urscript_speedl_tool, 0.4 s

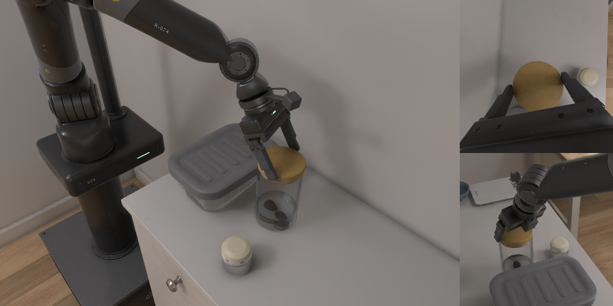R 111 480 560, 42 87 -26, -52 0 -85, 98. Camera 664, 0 64 77, 100 0 0

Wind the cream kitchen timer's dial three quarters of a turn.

speedl(in_tool([0.000, 0.001, 0.001, 0.00, 0.00, 0.00]), a=5)
rq_move(0)
